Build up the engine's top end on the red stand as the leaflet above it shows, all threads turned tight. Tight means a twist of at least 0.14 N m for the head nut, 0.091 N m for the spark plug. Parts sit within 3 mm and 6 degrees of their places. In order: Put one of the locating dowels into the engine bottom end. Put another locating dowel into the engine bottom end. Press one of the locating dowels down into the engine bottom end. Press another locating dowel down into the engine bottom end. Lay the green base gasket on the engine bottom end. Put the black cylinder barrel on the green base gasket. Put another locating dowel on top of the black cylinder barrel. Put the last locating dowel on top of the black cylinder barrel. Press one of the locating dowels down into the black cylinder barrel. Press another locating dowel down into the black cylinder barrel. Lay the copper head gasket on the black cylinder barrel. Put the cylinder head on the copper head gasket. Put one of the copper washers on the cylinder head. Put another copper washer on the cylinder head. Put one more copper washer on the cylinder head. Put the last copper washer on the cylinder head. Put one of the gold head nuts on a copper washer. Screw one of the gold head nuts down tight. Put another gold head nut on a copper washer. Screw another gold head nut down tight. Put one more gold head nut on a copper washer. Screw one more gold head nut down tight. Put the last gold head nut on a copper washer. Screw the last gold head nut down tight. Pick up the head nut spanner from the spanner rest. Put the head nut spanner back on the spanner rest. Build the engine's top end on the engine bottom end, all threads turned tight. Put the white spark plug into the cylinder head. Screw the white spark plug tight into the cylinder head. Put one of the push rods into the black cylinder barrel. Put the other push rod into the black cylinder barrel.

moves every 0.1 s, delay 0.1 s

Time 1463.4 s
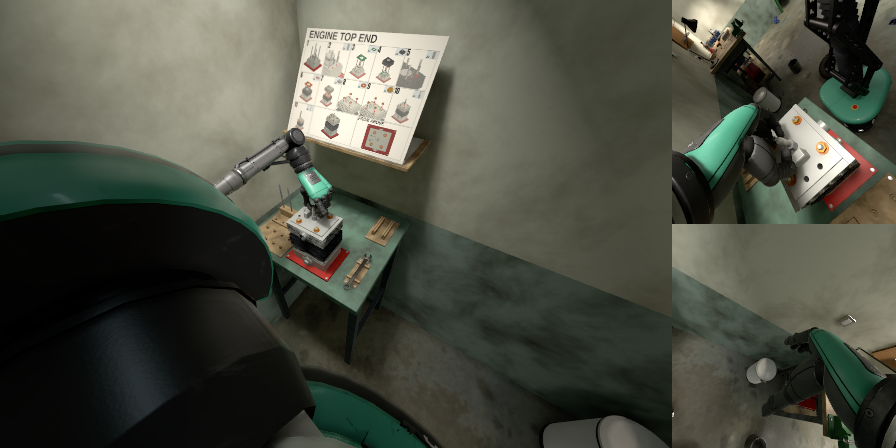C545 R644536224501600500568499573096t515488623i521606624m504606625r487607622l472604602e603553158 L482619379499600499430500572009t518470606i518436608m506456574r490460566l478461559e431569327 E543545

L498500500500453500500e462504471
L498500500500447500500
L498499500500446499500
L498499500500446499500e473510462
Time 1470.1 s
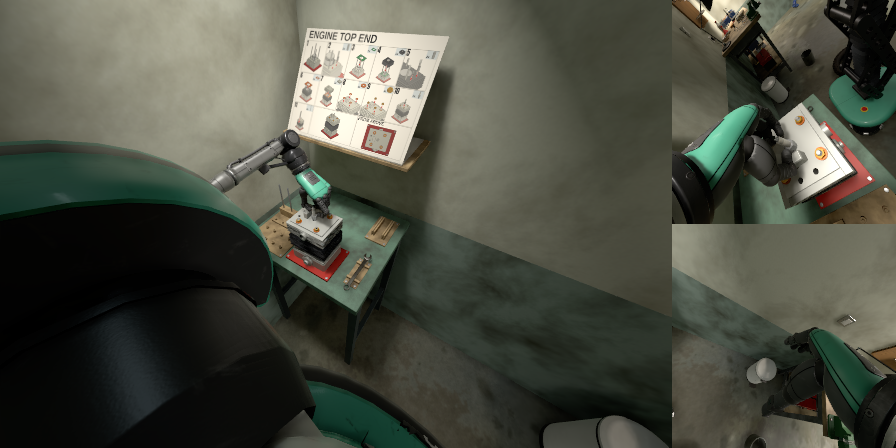C545 R644537224501600500568499573096t515488623i521606624m504606625r487607622l472604602e603553158 L482619379498600497418500557012t518472606i518434608m506456574r490460566l479461560e426568325 E543545

L499500501495455501500
L499500500495454500500
L499500500495454499500
L498500499496454499500
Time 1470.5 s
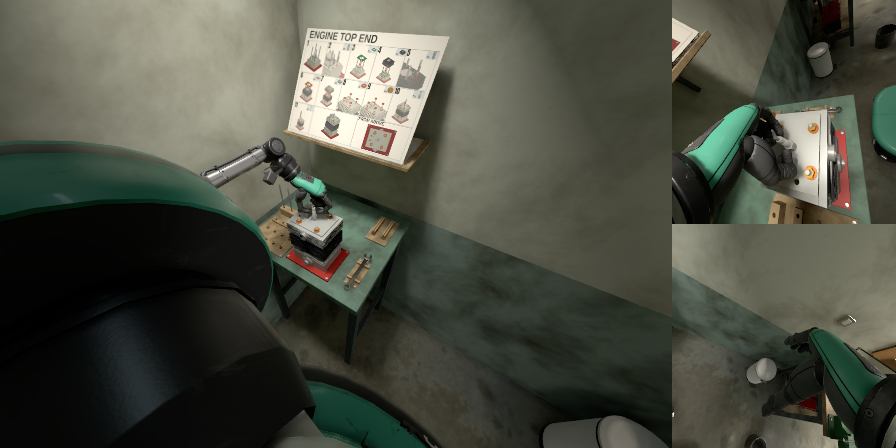C545 R644536224501600500568499573096t515488623i521606624m504606625r487607622l472604602e603553158 L482619379500599490400500497012t518472606i518434608m506456574r490460566l479461560e414566316 E543545

L498500499496456498500
L499500499496464498500
L499501499497473498500
L500502500499485499500
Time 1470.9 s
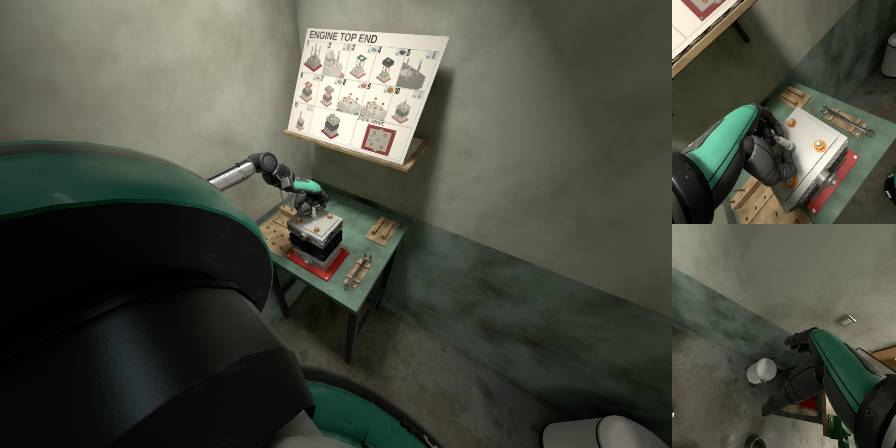C545 R644536224501600500568499573096t515488623i521606624m504606625r487607622l472604602e603553158 L482619379509599487419500441012t518472606i518434608m506456574r490460566l479461560e406568306 E543545

L500504500499494500500
L500505500
L500507500
L500508500
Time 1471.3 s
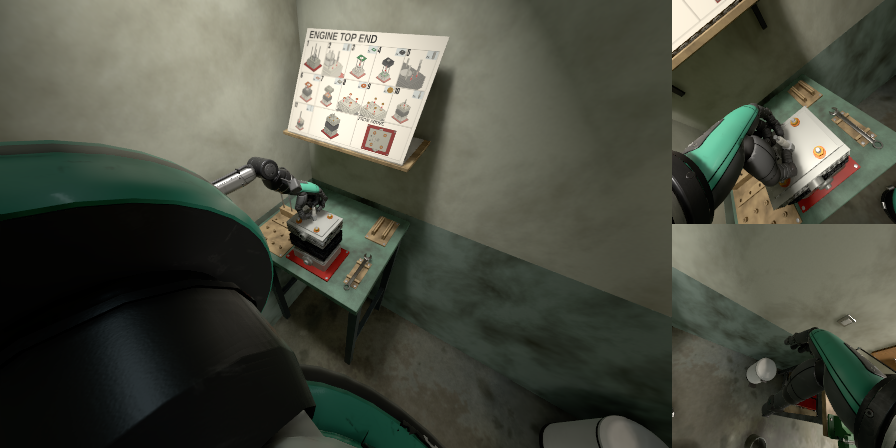C545 R644536224501600500568499573096t515488623i521606624m504606625r487607622l472604602e603553158 L482620379512598487428499430012t518472606i518434608m506456574r490460566l479461560e406569303 E543545

L500508500
L500506500
L500504500t500498500i500503500
Lt499495500i500505500
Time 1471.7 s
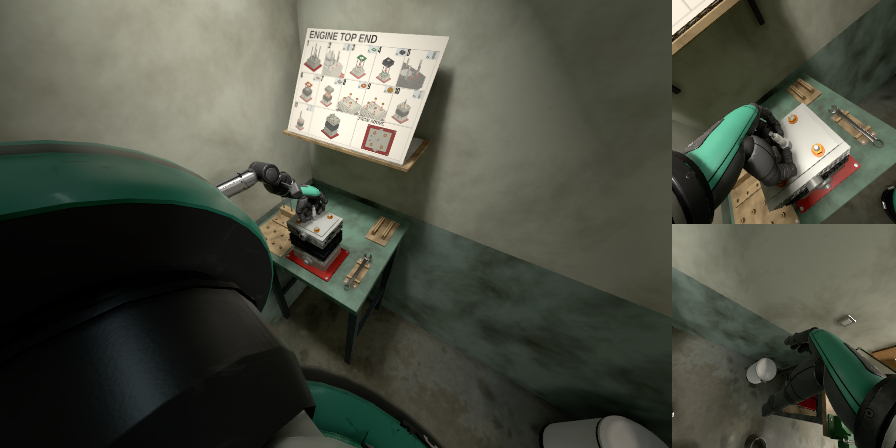C545 R644536224501600500568499573096t515488623i521606624m504606625r487607622l472604602e603553158 L482623379512598487428499430012t518472606i518434608m506456574r490460566l479461560e406570303 E543545

Li500505500
Lt500497500i501505500
Lt500503500i501505500
Li500505500
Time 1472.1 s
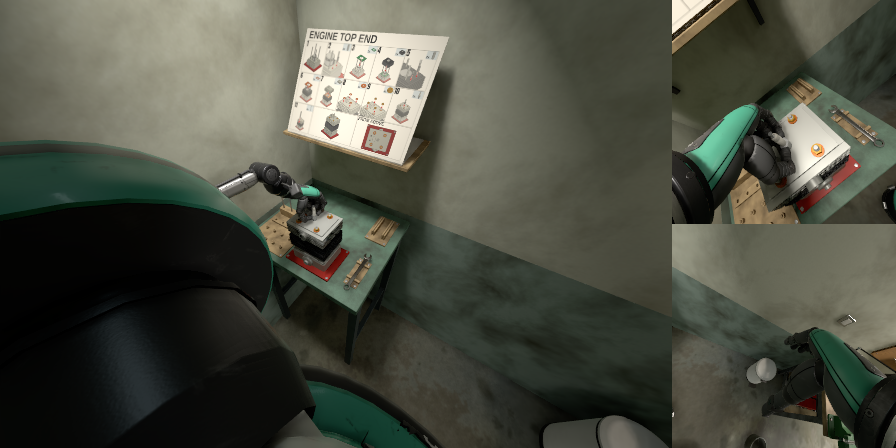C545 R644537224501600500568499573096t515488623i521606624m504606625r487607622l472604602e603553158 L482624379512598487428499430006t517469606i518439608m506457573r490460566l479461560e406570304 E543545

Lt500496498i500504497
Lt502485493i503513491m500500498r500500498l500500498
Lt503476488i505520485m500500497r500500497
Lt503475485i505523483m500500497r500500497l501500497
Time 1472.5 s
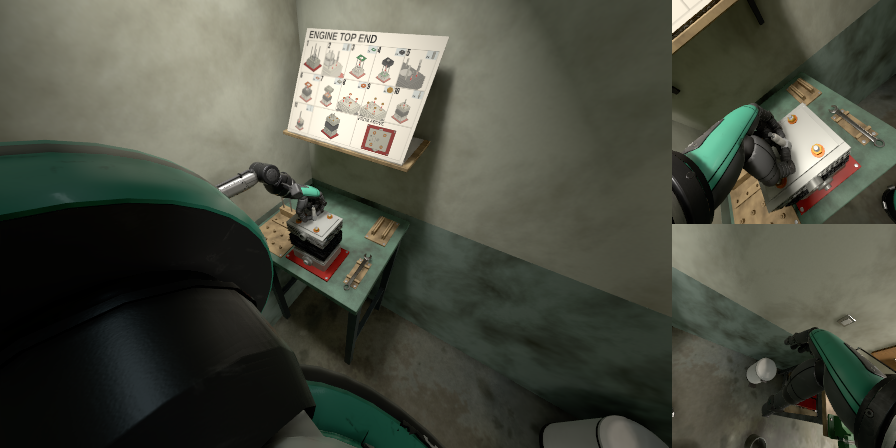C545 R644537224501600500568499573096t515488623i521606624m504606625r487607622l472604602e603553158 L482624379511598487428499430005t517469606i518442608m506456573r490460566l479461559e406570304 E543545

Lt504474484i506525481m500500497r500500497
Lm500500497r500500497l501499497
L500502500500501500500m500500497r500500497
L500502500500503500500t503475483m500500497r500500497l500500498
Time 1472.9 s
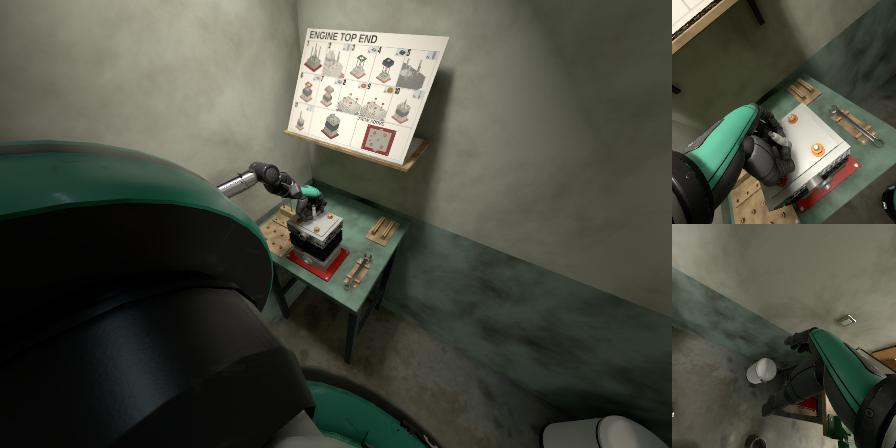C545 R644536224501600500568499573096t515488623i521606624m504606625r487607622l472604602e603553158 L482624379512598487428499430003t518467606i519441608m506456569r490460562l479461556e406570304 E543545

L500502500500506500500m500500497r500499497l500500498
L500502500500511500500
L501502500500515500500m500499498r500499498l500499498
L501502500500516500500
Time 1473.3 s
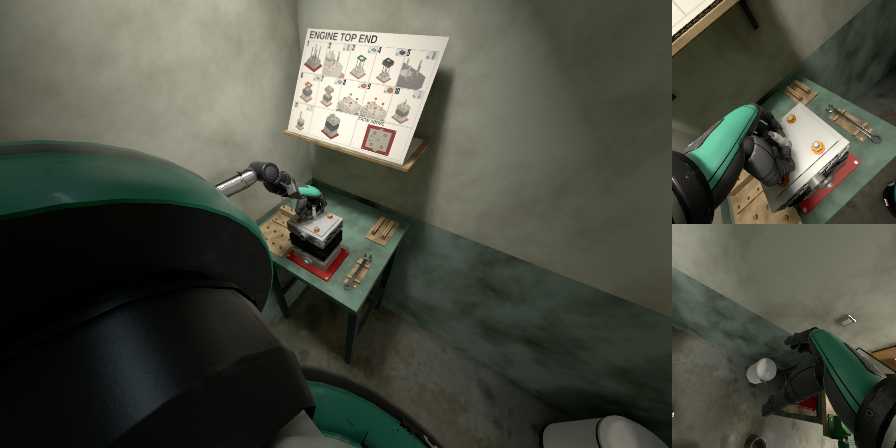C545 R644536224501600500568499573096t515488623i521606624m504606625r487607622l472604602e603553158 L482623379511599487422500437003t518467607i518441609m506456565r491459558l479460553e407570305 E543545

L501502500500516500500
L501502500499513500500m500499499r499499499l500499499
L501502500499510500500
L500502500500506500500
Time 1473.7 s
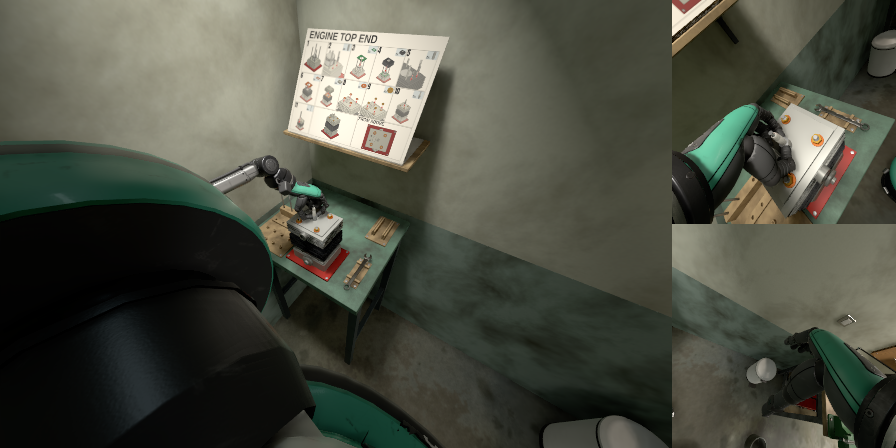C545 R644536224501600500568499573096t515488623i521606624m504606625r487607622l472604602e603553158 L482623379508598484411500454004t519467607i518441609m506455563r490459557l479459551e409569309 E543545

hold
hold
hold
hold
Lt500486492i503515491
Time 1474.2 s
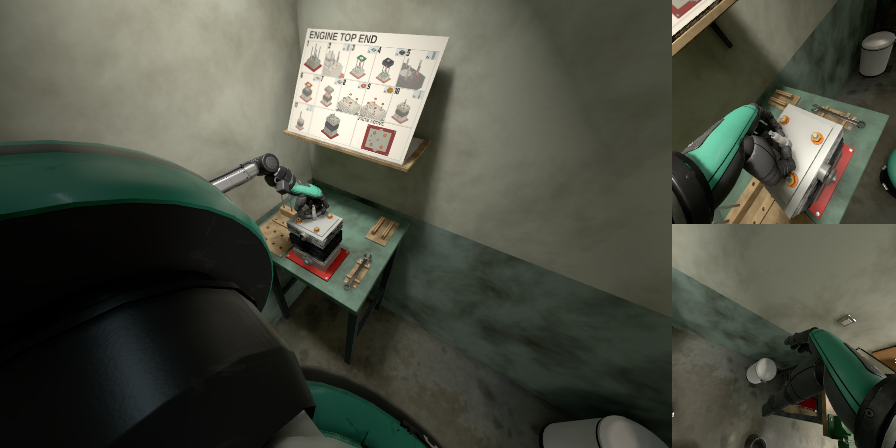C545 R644537224501600500568499573096t515488623i521606624m504606625r487607622l472604602e603553158 L482623379507598484409500458004t519467607i518441609m506455563r490458556l478459551e410569310 E543545

Lt500500501i500501500
Lt500501500i500499500
Lt500502500i499498500
Lt500502500i500498500
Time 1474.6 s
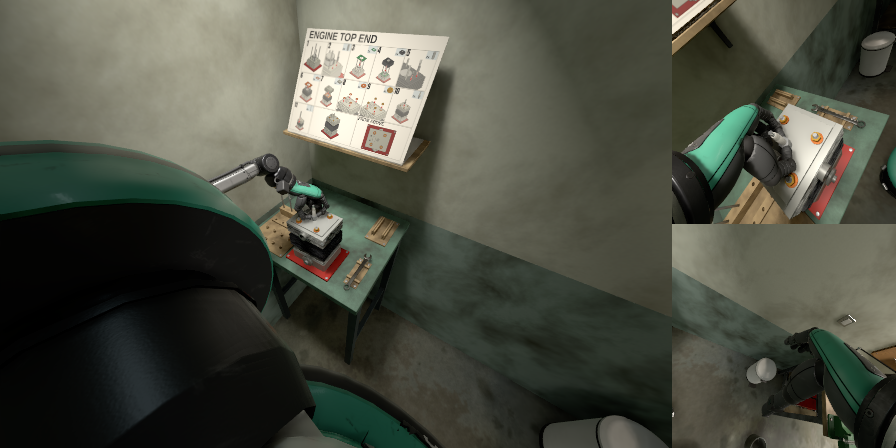C545 R644537224501600500568499573096t515488623i521606624m504606625r487607622l472604602e603553158 L481624379507598484409500459006t519468607i518440609m506455563r490458556l478459551e410569310 E543545

Lt500503500i500497500
Lt499506500i499494499m500501504r500501504l500500502
Lt498506500i499496499m500502507l500501503
Lt498503499m500502507r500503504l501502506
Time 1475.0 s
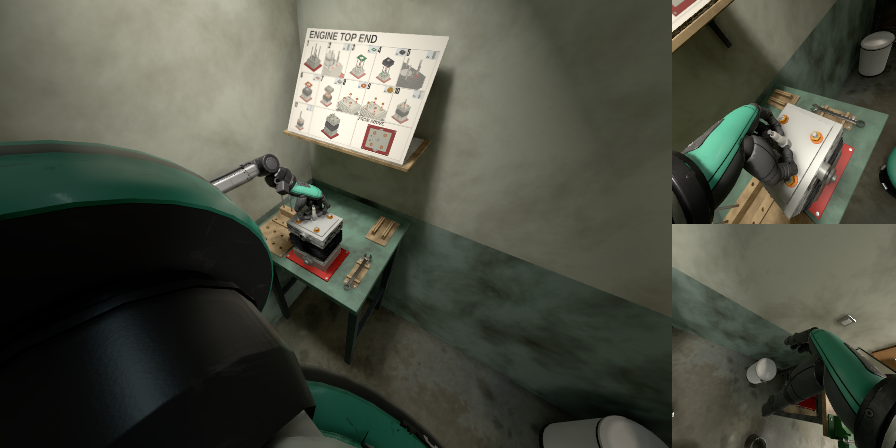C545 R644536224501600500568499573096t515488623i521606624m504606625r487607622l472604602e603553158 L482624378507598484409500459012t519473607i518435608m506455565r490459558l478459552e410569309 E543545

Lm500500506r500501505
L499500500500496500500t497501500m500500504l500500503
L499500500500489500500m500500503r500499503l500500502
L499500500500478500500r500500502l500500502
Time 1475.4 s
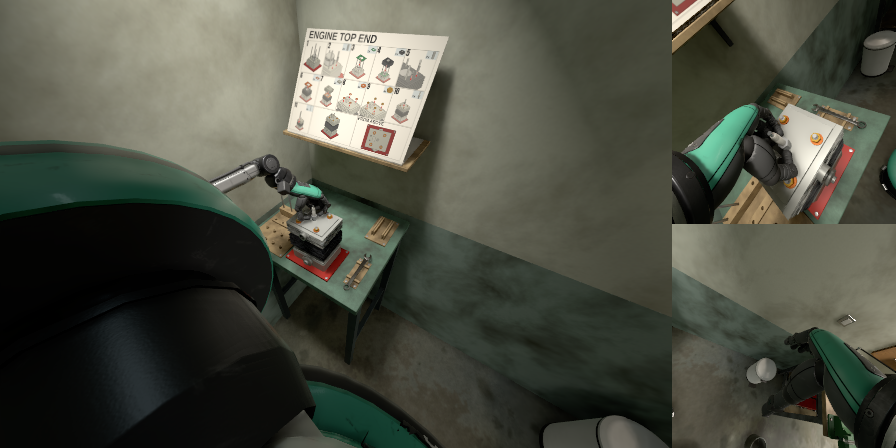C545 R644537224501600500568499573096t515488623i521606624m504606625r487607622l472604602e603553158 L482624378507598484411499455013t517474606i517434608m506457573r490460564l478460558e409569309 E543545

L498500499500468500500r500500502
L498501499500462500500t500499500m500500501
L498502498500460500500t501498500
L499502498500460500500
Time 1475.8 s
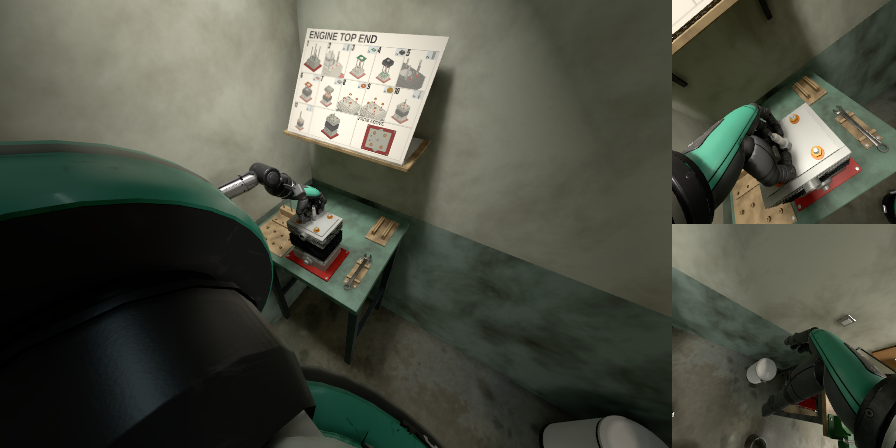C545 R644537224501600500568499573096t515488623i521606624m504606625r487607622l472604602e603553159 L482624379513599489439499421014t516474606i517434608m506457573r490460566l478460559e405570303 E543545

L499503499500460500500m500500502
L499503499499464499500
L499503499499471500500
L499503499499481500500t501496500i501505500m500500501
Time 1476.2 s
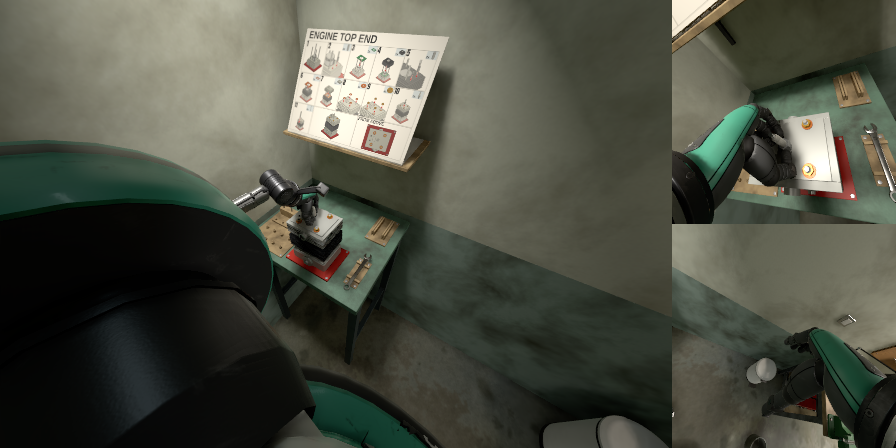C545 R644537224501600500568499573096t515488623i521606624m504606625r487607622l472604602e603553158 L481623379517599498487500401012t517472606i517434608m506457574r490460566l478460559e408578296 E543545

L499503499499491500500
L499503500499497500500t500496500i500505500m500500499
Lt499500500i500505500
Lt500503500i501505500
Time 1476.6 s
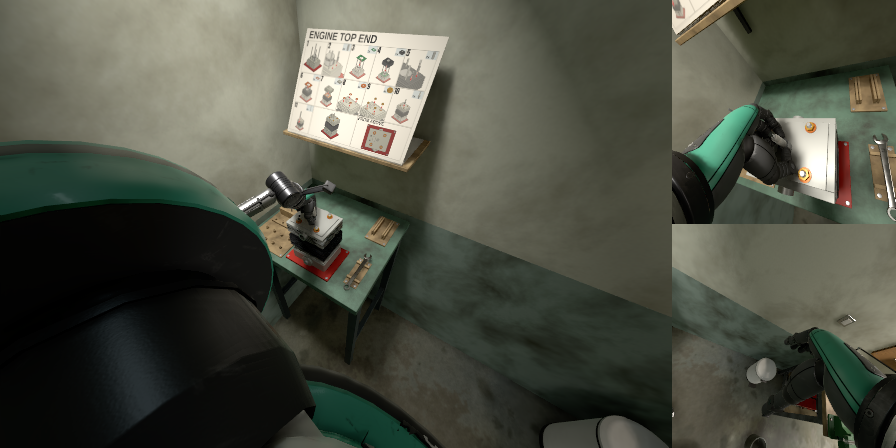C545 R644537224501600500568499573096t515488623i521606624m504606625r487607622l472604602e603553158 L481623379517599500499500400006t518469607i518439608m506457574r490460566l478460559e410581296 E543545

Li501505500
Lt501495498i501505497
Lt502483493i503513491m500500498r500499498l501500498
Lt503475487i505520484m500500497r500500497
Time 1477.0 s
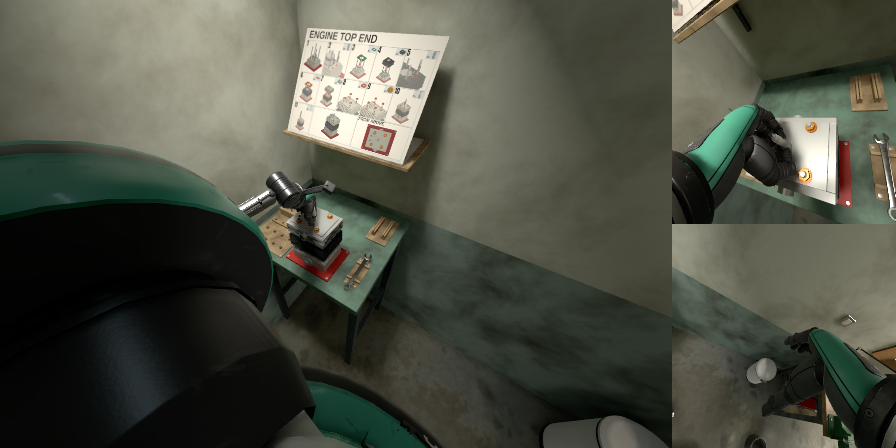C545 R644536224501600500568499573096t515488623i521606624m504606625r487607622l472604602e603553158 L481624379517599500499500400005t518470606i518442608m506457573r490460566l478460559e411581295 E543545

Lt503474484i505522482m500500497r500500497l501500497
Lt503473483i506525481m500500497r500500497
Lt503474483m500500497r500500497l500500498
L501501500500501500500i506525480m500500497r500500497l500500498
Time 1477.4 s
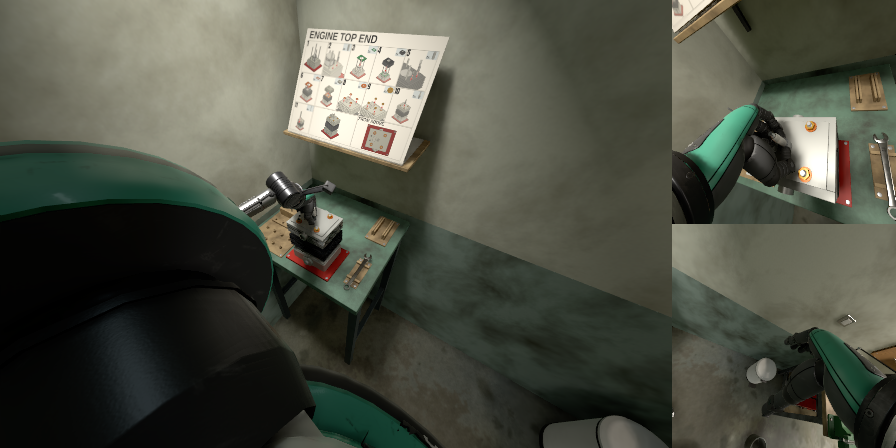C545 R644536224501600500568499573096t515488623i521606624m504606625r487607622l472604602e603553158 L481624379517599500499500400004t518468607i519441609m506457569r490460562l479460556e411581296 E543545

L501502500500504500500m500500497r500500497l500500498
L500502500500508500500
L500502500500511500500m500500497r500499497l500499498
L501502501500513500500
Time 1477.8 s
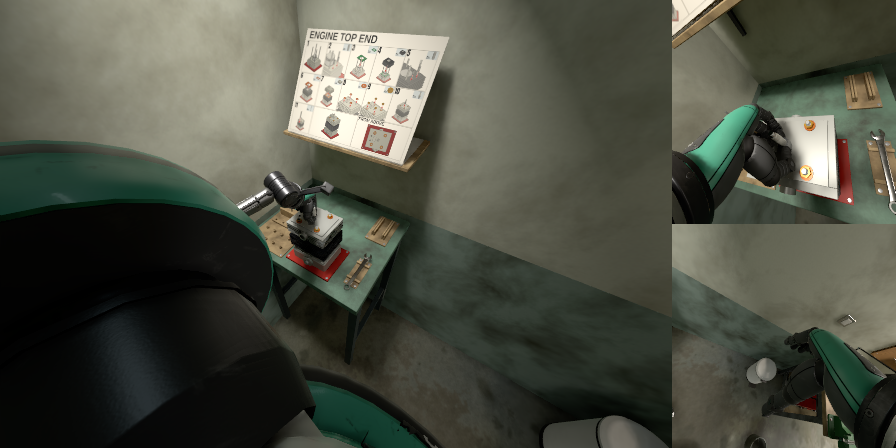C545 R644536224501600500568499573096t515488623i521606624m504606625r487607622l472604602e603553158 L481623379517599499492500400003t519467607i518441609m506456566r490460559l479460554e410580296 E543545

L501502501499513500500
L501502501500514500500m500499498r500499499l500499498
L501502501500514500500
L501502501500513500500
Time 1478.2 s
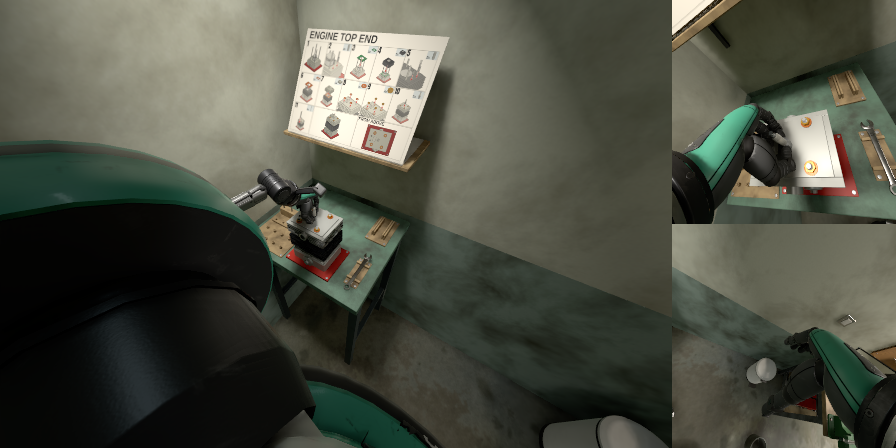C545 R644536224501600500568499573096t515488623i521606624m504606625r487607622l472604602e603553158 L481624379516599496474500404004t519467607i518441609m506456563r490459557l478459551e407577297 E543545

L501502500500510500500i506526479r499498499
L501502500500507500500
hold
hold
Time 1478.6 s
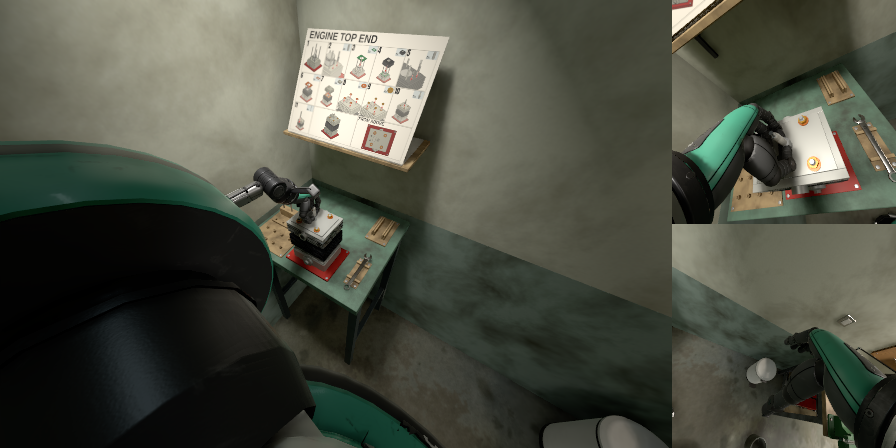C545 R644536224501600500568499573096t515488623i521606624m504606625r487607622l472604602e603553158 L481624379516599494463500407004t520467607i518441609m506455563r490457556l478458551e406574298 E543545

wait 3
L501502500500504500500
L501502500500508500500
L501502500500513500500
L502502500500516500500
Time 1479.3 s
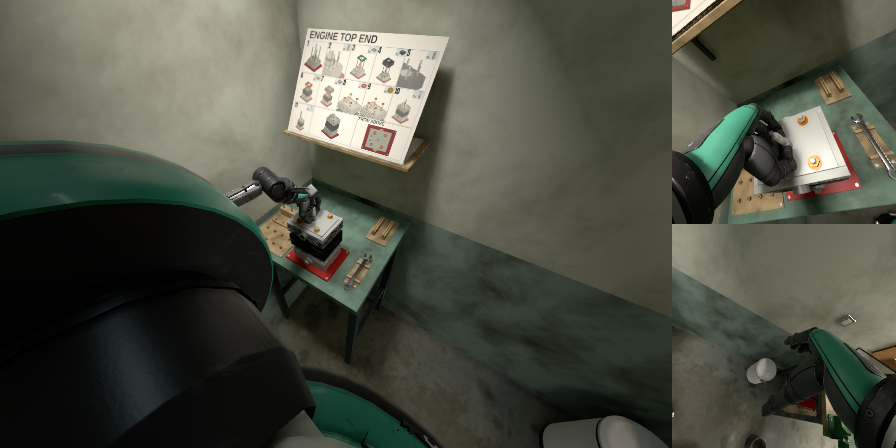C545 R644536224501600500568499573096t515488623i521606624m504606625r487607622l472604602e603553158 L481624379516599493459500409004t520468607i518441609m506455563r490457556l478458551e406573299 E543545

L502502500500515501500t498474481
L502502499500511501500
L502502499500506500500
L501502499499503500500
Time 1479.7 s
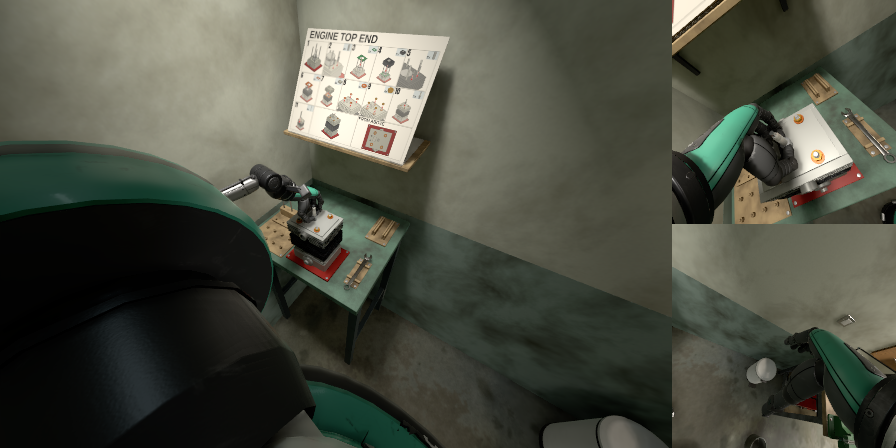C545 R644536224501600500568499573096t515488623i521606624m504606625r487607622l472604602e603553158 L481624379514599491443500418005t522468608i518441609m506455563r490457556l478458551e405570301 E543545

hold
hold
hold
L501502499500497500500t497485492i503515491
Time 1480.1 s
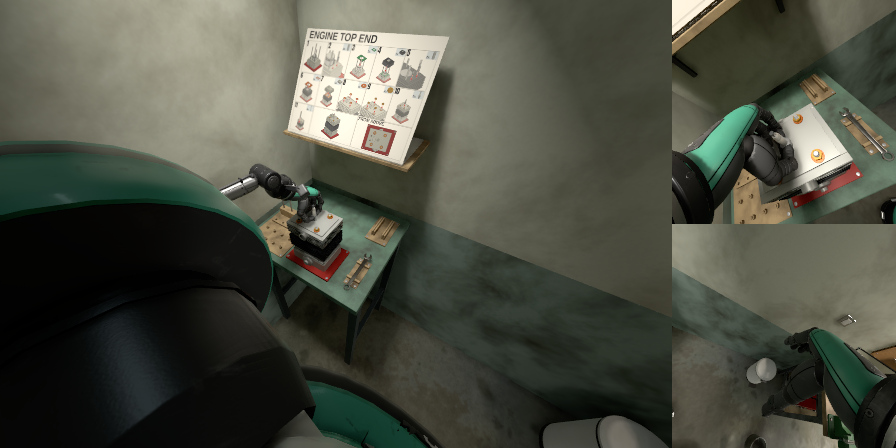C545 R644536224501600500568499573096t515488623i521606624m504606625r487607622l472604602e603553158 L481623379514599490442500419005t522468608i518441609m506455563r490457556l478458551e405569301 E543545

L501502499500493500500t500501500i500501500
L501502499500494500500i500499500
Lt500502500i499498500
L501499499t500502500i499497500
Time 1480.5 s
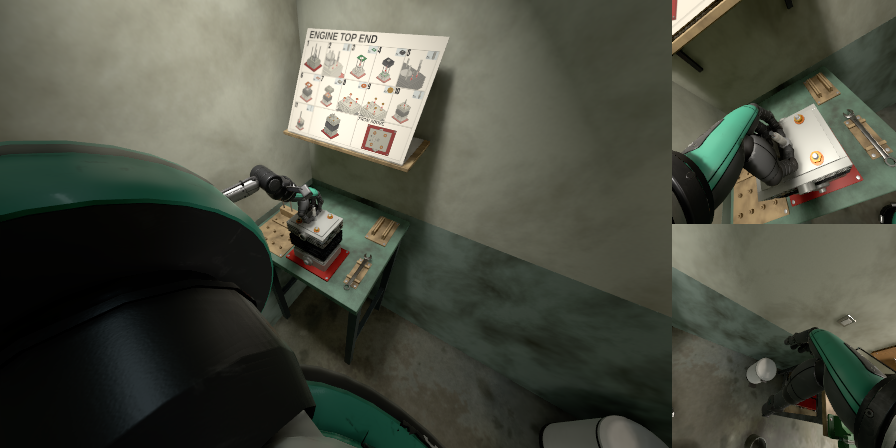C545 R644536224501600500568499573096t515488623i521606624m504606625r487607622l472604602e603553158 L481624379514599491448500415006t522469608i518440609m506455563r490457556l478458551e405571300 E543545

L501495500t500503500i499497500
L500489500t498504500i499494499m500501504r500502504l500501503
L500484500t497502499i500496499m500502507r500501503
L500480499t497500499m500501509r500502507l501502506
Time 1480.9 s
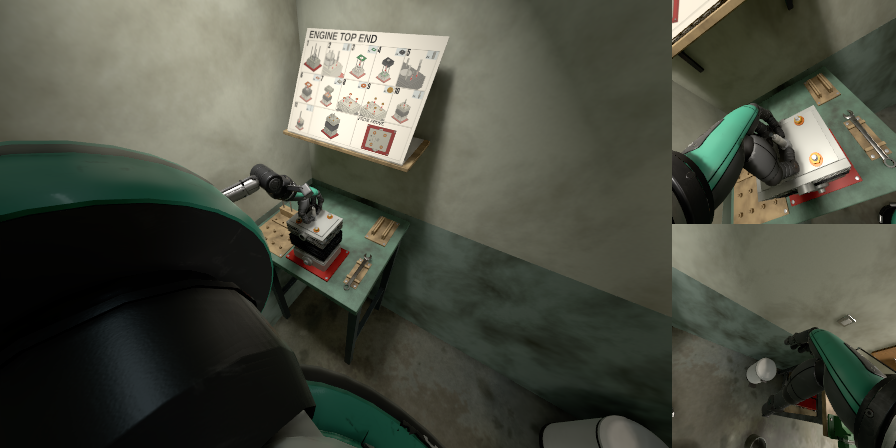C545 R644536224501600500568499573096t515488623i521606624m504606625r487607622l472604602e603553158 L482622379514599491448500415011t522472608i517436609m506456564r490458557l478459551e405570300 E543545

L500477500t497499499l501501504
L500481500m500499504r500500504l500500503
L500487500r500500502l500500502
L500493500m500500502r500500502
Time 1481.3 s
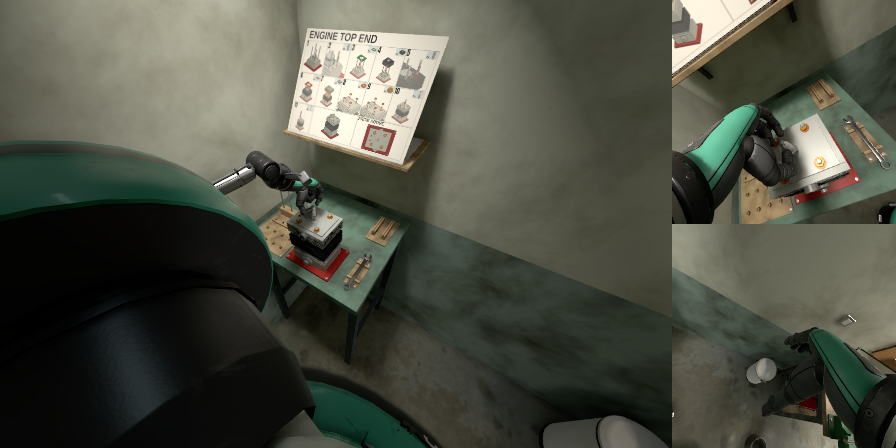C545 R644536224501600500568499573096t515488623i521606624m504606625r487607622l472604602e603553158 L481614379514599491448500415012t518472606i518434608m506457573r490459564l478460557e404569301 E543545

Ll501500501
Ll501500501
Lr500500501
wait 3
L500493500
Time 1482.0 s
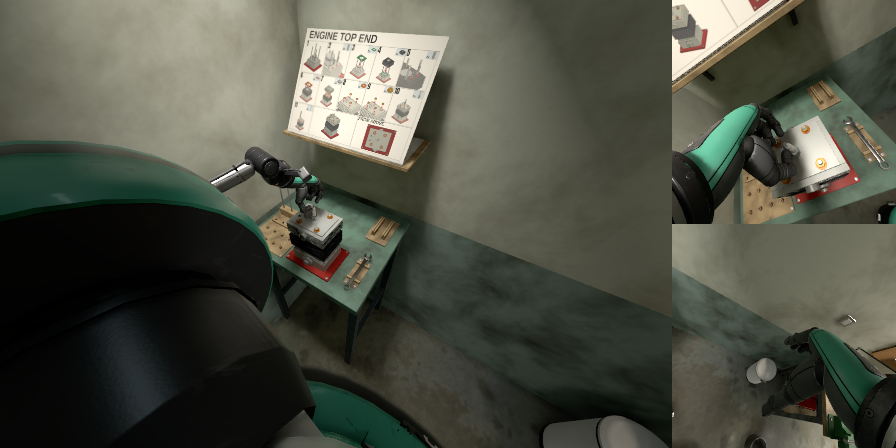C545 R644536224501600500568499573096t515488623i521606624m504606625r487607622l472604602e603553158 L481612378514599491448500415012t518472606i518434608m506457574r490459566l479461559e404569301 E543545

L500485500
L500473500e498492505
L500467500
L500470500
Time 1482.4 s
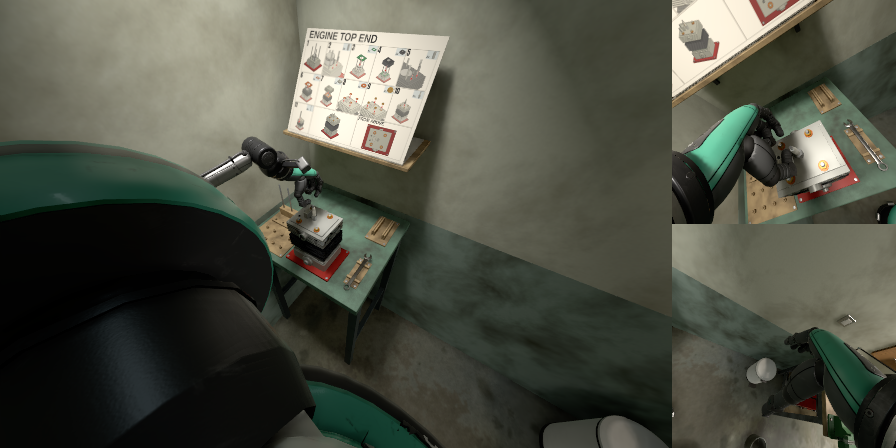C545 R644536224501600500568499573096t515488623i521606624m504606625r487607622l472604602e603553158 L481604379514599491448500415012t518472606i518434608m506457574r490459566l479461559e403567301 E543545

L500479500
L501489500
hold
L500499500
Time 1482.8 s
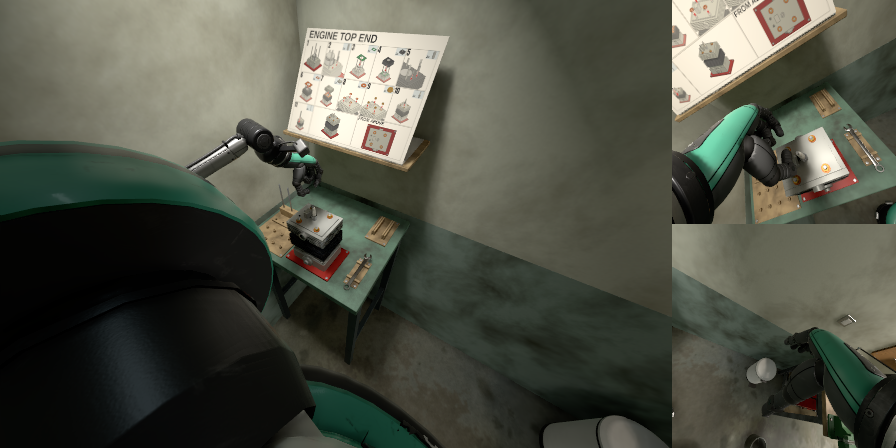C545 R644536224501600500568499573096t515488623i521606624m504606625r487607622l472604602e603553158 L482597379514599491448500415012t518472606i518434608m506457574r490459566l479461559e403565303 E543545

hold
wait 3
L499500502500499500500
L495500508501497500500
L489500519502494500500e504505502
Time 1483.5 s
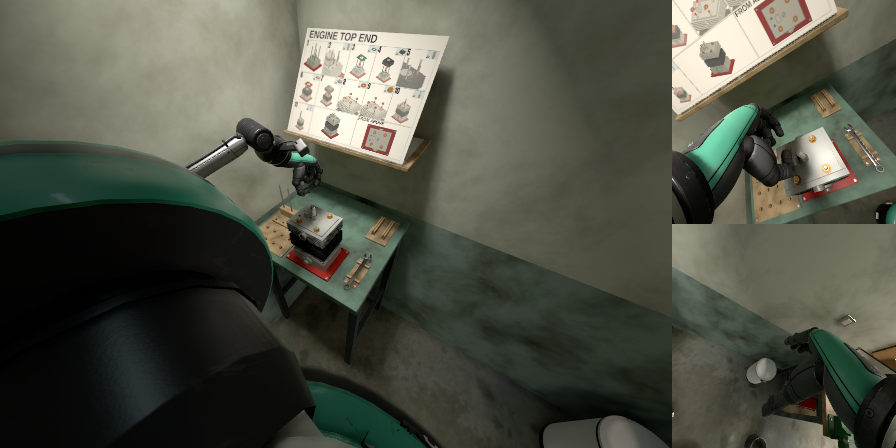C545 R644536224501600500568499573096t515488623i521606624m504606625r487607622l472604602e603553158 L481597379514599491449500414012t518472606i518434608m506457574r490459566l479461559e403565303 E543545

L481501531504491500500e508510503
L473503542506487500500e512515504
L467506549506484501500e515518505
L462510552506481501500e520520508
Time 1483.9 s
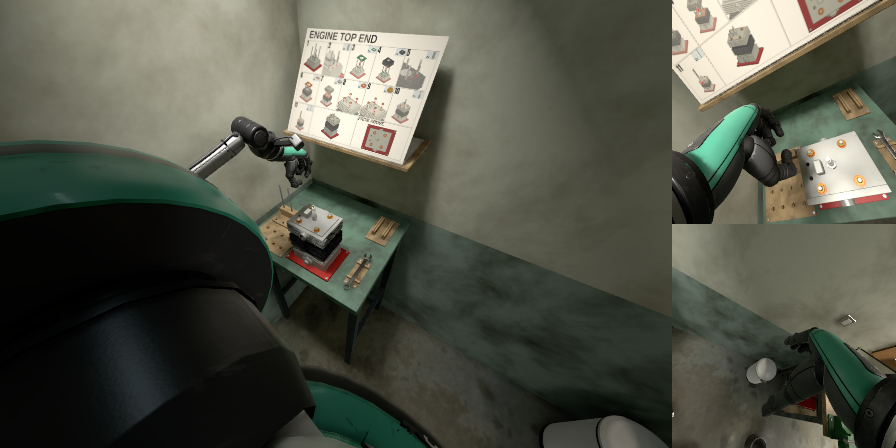C545 R644536224501600500568499573096t515488623i521606624m504606625r487607622l472604602e603553158 L473598393515599499462505408012t518472606i518434608m506457574r490459566l479461559e406569304 E543545

L460515551505480502500e524521509
L461521548504480503500e528521512
L466525543502481503500e531519514
L473529537500483504500e534517516
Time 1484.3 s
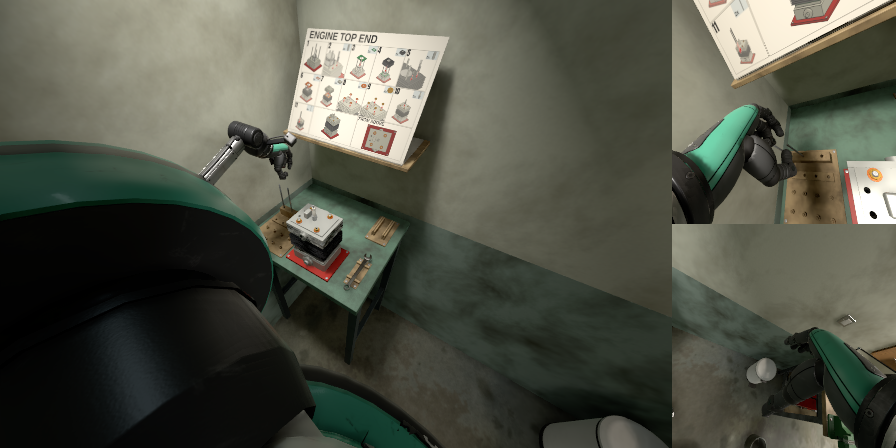C545 R644536224501600500568499573096t515488623i521606624m504606625r487607622l472604602e603553158 L457605414511599508488510401012t517472606i518434608m506457574r490459566l479461559e416577309 E543545

L482529531499486505500e535513517
L490528525498489505500e534509516
L497524520498491505500e531505515
L502520515498493505500e527502513
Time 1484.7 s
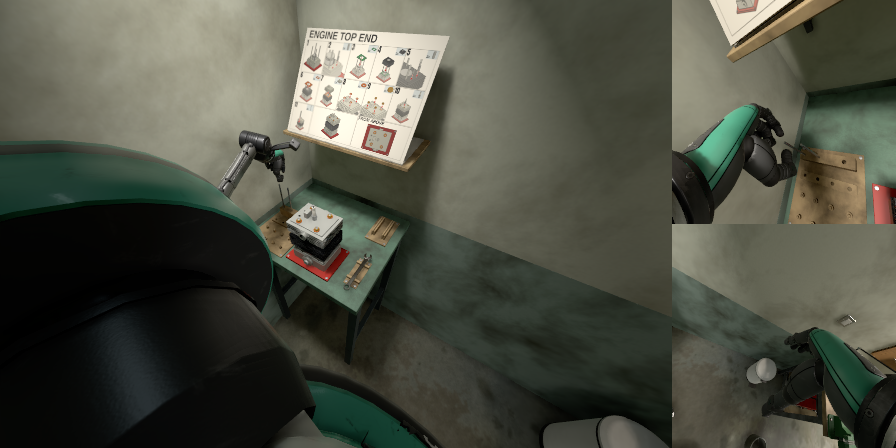C545 R644536224501600500568499573096t515488623i521606624m504606625r487607622l472604602e603553158 L450616426505600507505507400012t517472606i518434608m506457574r490459566l479461559e429582315 E543545

L504515510498495504500e522501510
L504509506499497503500e515500507
L502505503e508500504
L501502501500500501500
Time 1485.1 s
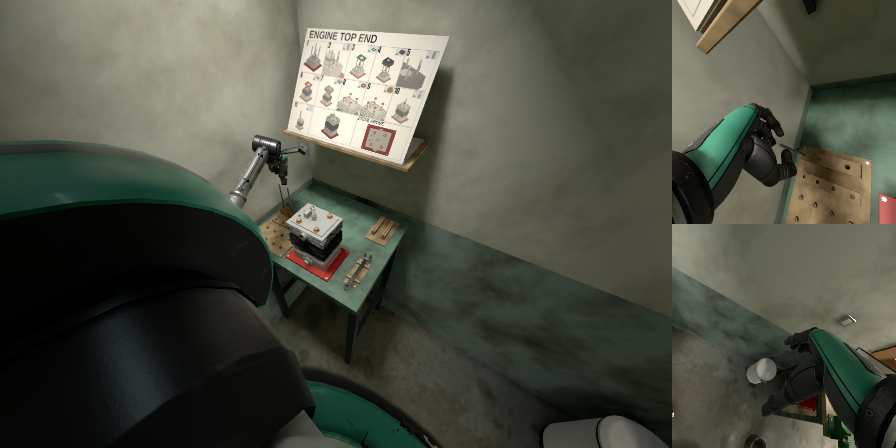C545 R644537224501600500568499573096t515488623i521606624m504606625r487607622l472604602e603553158 L451622430499600504511504401012t517472606i518434608m506457574r490459566l479461559e438582320 E543545

hold
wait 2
Lt500501502i499498503
Lt501509511i498489512
Lt501524517i497474516
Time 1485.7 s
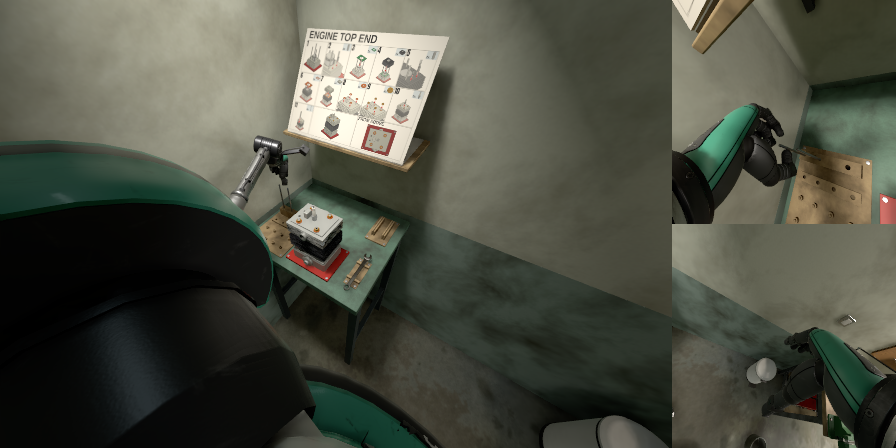C545 R644537224501600500568499573096t515488623i521606624m504606625r487607622l472604602e603553158 L451622430499600504511505401014t518473608i517432611m506457574r490459566l479461559e439582320 E543545

Lt501533514i499467511
Lt499529505i500478503
Lt497516499i501488499
Lt497506498
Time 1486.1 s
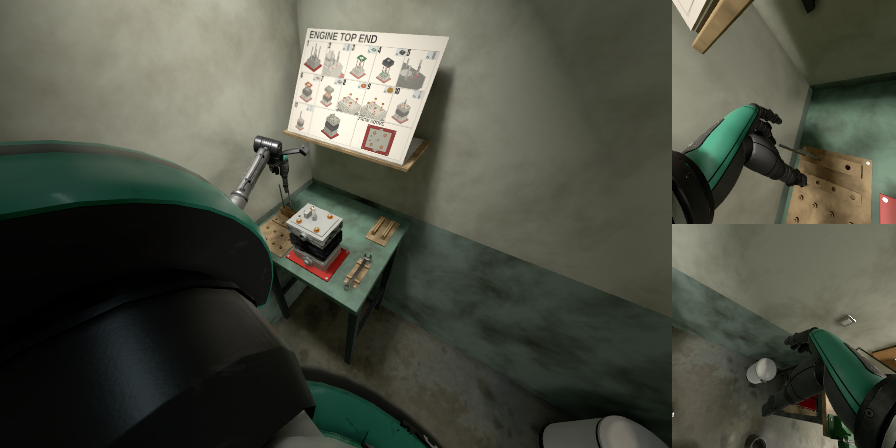C545 R644537224501600500568499573096t515488623i521606624m504606625r487607622l472604602e603553158 L451622430499600504511505401067t518509624i515397624m506457574r490459566l479461559e439582320 E543545

hold
hold
hold
L500501500t500494502i500502501
L500503500t500487501i500507501
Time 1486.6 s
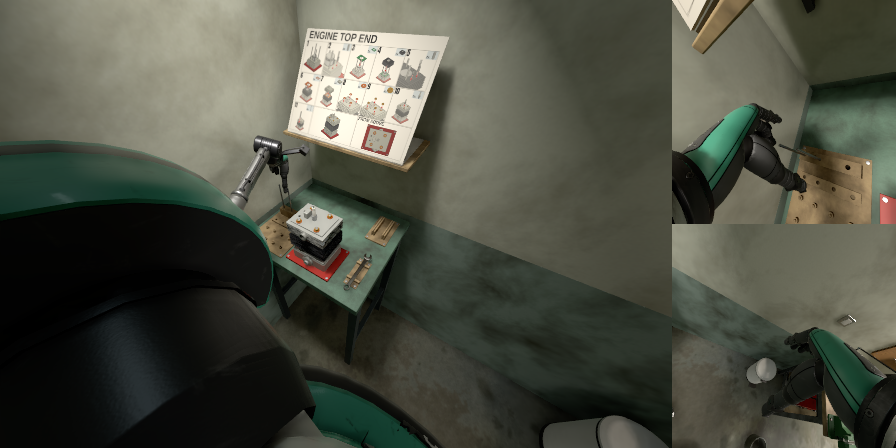C545 R644537224501600500568499573096t515488623i521606624m504606625r487607622l472604602e603553158 L451622430499600504511505401071t515512623i515396624m506457574r490459566l479461559e439582320 E543545

L500507500500500501500t500484501i500512501
L500510500i500513500
L500509500t499489500i499511500
L500507500t499488500i499512500
